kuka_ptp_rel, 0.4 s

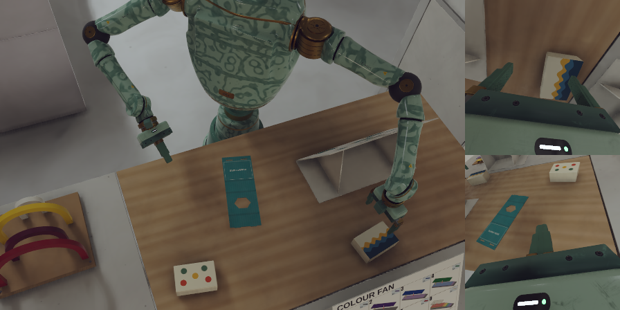R joints 56 52 -93 109 -155 11 28, 436 -87 985, 44 75 -49, 86 -51 0, 0. L joints 88 84 -122 72 120 -66 143, 319 643 954, -1 1 -100, 64 77 0, 110. Torso joints 458. Base. Camera 1159 411 2344, -51 -19 -84, -40 91 4

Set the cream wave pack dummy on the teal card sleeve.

R: PTP_REL {A1 -0.11, A2 0.08, A3 0.11, A4 0.13, A5 -0.10, A6 0.07, A7 -0.02}
R: GRIP(0.1)
L: PTP_REL {A1 -6.34, A2 -11.82, A3 1.56, A4 -17.83, A5 11.46, A6 -0.34, A7 -5.35}
